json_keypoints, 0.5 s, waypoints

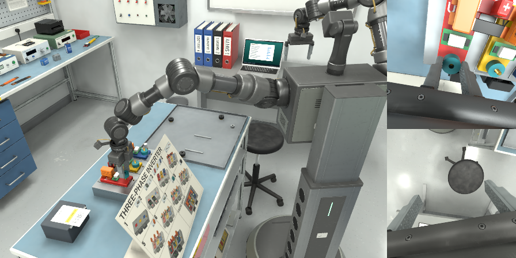R 457 -3 348, 0 0 -100, 0 100 0, 110. L -89 846 110, -1 1 -100, 94 -35 -1, 30. Base. Camera -1037 593 928, 83 -3 -55, -5 -100 -3
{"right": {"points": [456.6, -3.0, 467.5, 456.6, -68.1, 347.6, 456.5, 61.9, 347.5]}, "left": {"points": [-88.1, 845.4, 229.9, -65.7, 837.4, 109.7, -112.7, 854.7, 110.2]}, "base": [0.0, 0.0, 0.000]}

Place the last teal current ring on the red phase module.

{"right": {"points": [456.5, -3.0, 467.6, 456.4, -68.1, 347.6, 456.4, 61.9, 347.5]}, "left": {"points": [-87.9, 845.2, 207.1, -79.6, 842.4, 87.0, -98.4, 849.3, 87.2]}}
